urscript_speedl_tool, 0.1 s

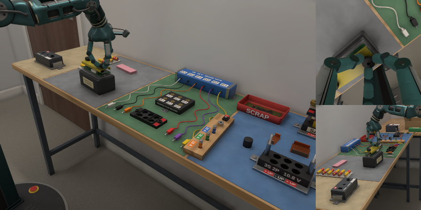R -208 348 938, -3 100 -5, -42 -6 -91, 19, tips 0 -18 152, 15 9 152, -16 9 152. Base. Camera 1272, 1 49 87, 100 -2 0

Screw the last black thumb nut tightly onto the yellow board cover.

speedl(in_tool([0.002, -0.009, 0.000, 0.00, 0.00, 0.27]), a=5)
rq_move(245)
set_thumb([0.000, -0.040, 0.020])
set_index([0.050, 0.040, 0.039])
set_middle([-0.060, 0.040, 0.040])
set_base([0.000, 0.000, 0.00])
